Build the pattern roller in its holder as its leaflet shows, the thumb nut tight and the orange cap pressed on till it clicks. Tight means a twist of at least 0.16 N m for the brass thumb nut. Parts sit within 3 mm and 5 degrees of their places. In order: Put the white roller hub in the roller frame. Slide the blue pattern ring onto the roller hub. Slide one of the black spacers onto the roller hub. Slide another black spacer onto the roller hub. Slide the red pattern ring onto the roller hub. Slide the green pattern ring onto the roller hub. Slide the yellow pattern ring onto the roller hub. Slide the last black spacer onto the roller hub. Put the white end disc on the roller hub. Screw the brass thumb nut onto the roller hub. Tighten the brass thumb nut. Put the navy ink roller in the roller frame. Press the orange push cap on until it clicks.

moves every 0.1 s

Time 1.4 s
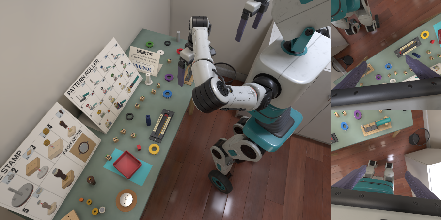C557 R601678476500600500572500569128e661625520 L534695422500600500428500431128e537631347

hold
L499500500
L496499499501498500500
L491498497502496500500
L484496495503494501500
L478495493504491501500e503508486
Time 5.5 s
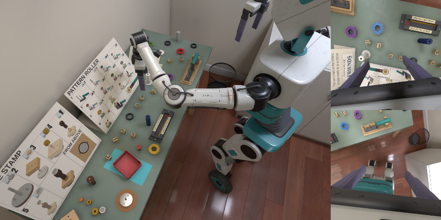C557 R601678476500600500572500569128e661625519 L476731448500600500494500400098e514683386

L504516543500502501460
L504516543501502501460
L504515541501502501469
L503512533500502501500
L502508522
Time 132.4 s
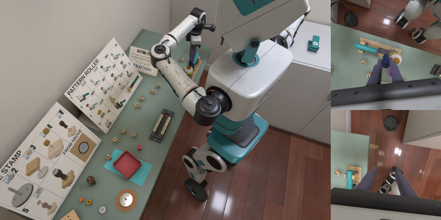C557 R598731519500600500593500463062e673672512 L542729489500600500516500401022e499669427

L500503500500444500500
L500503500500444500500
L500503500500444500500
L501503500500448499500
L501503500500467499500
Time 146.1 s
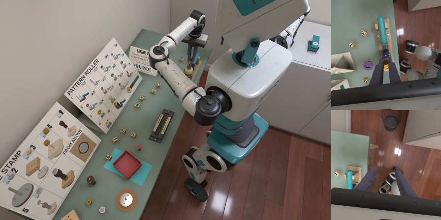C557 R598731519500600500593500463062e672672512 L541732488500600499593500462015e498670427

L501509504
hold
hold
hold
L500508499
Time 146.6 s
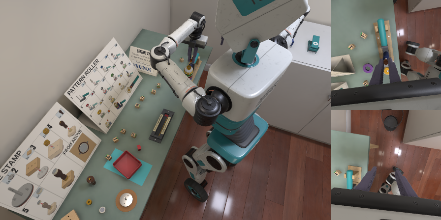C557 R598731519500600500593500463062e673672512 L542735489500600500593500462015e499672427

L500516499
L500516500
L500511500
L500507500500501500500
L500505500
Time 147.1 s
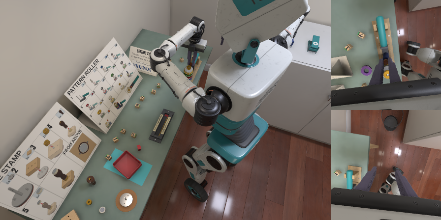C557 R598731519500600500593500463062e673672512 L542741488500600500592500462015e498675427

hold
hold
L500503500
L500504500
L500506500
L500508500
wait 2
L500504500
L500502500
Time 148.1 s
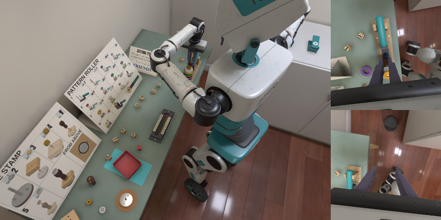C557 R598731518500600500593500463062e673672512 L542742488500600500592500461015e498675427

L500500500
L500498500
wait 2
L500499500500500500515
L500500500
hold
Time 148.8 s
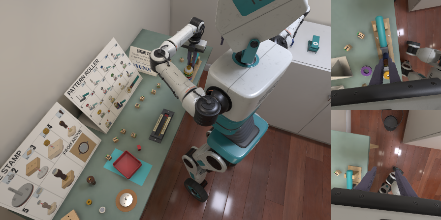C557 R598731519500600500593500463062e673672512 L542742488500600500592500461015e498675427

hold
hold
hold
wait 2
L500490500
L499478500500500500540
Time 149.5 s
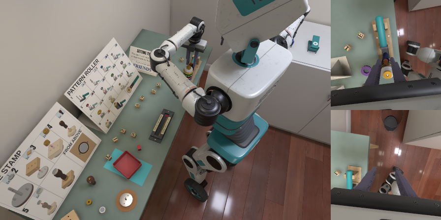C557 R598731519500600500593500463062e673672512 L542742488500600500592500461030e498675427

L496467496500500500540
L490462490500500500540
L481464480500500500540
L474471473500500500537
L476480476
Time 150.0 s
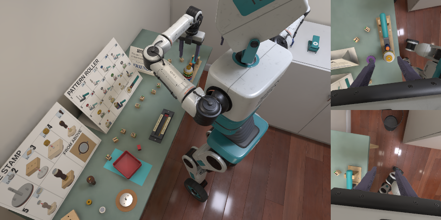C557 R598731519500600500593500463062e673672512 L534722481500600501592500461079e490666420

L482486482
L491493491
hold
hold
hold
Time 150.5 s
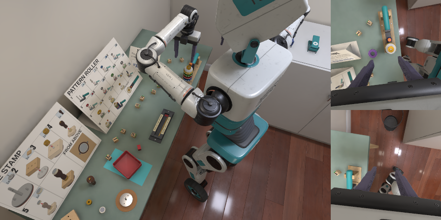C557 R598731519500600500593500463062e673672512 L530718476500600500592500461079e486664416

hold
hold
hold
hold
hold
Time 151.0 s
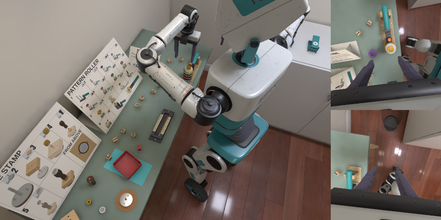C557 R598731519500600500593500463062e673672512 L530719476500600500592500461079e486664416

hold
hold
hold
hold
hold
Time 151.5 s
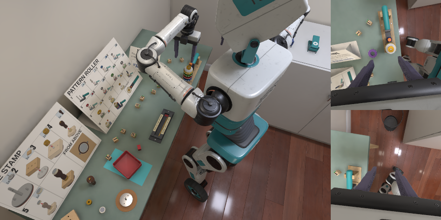C557 R598731519500600500593500463062e673672512 L530719476500600500592500461079e486664416

done
